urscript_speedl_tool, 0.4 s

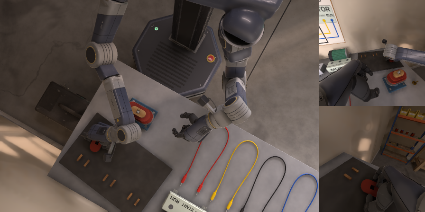R -256 1428 -4, -18 92 -36, -90 0 44, 30, tips 16 16 107, 16 78 108, 6 43 74, -10 40 66, -21 39 60. L 65 1249 68, -49 82 29, 49 -2 87, 25, tips 15 -19 124, 15 -75 126, 7 -44 74, -10 -40 66, -22 -39 60. Base. Camera 1440, 0 99 10, 100 0 0

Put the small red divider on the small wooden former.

speedl(in_tool([-0.005, 0.000, 0.017, 0.00, 0.00, 0.00]), a=5) # right
rq_move(175) # right
set_thumb([0.000, 0.000, 0.000]) # right
set_index([0.000, 0.000, 0.000]) # right
set_middle([0.000, 0.000, 0.000]) # right
set_ring([0.000, 0.000, 0.000]) # right
set_little([0.000, 0.000, 0.000]) # right
speedl(in_tool([0.000, 0.000, 0.000, 0.00, 0.00, 0.00]), a=5) # left
rq_move(188) # left
set_thumb([0.000, 0.000, 0.000]) # left
set_index([0.000, 0.000, 0.000]) # left
set_middle([0.000, 0.000, 0.000]) # left
set_ring([0.000, 0.000, 0.000]) # left
set_little([0.000, 0.000, 0.000]) # left
set_base([0.000, 0.000, 0.000])
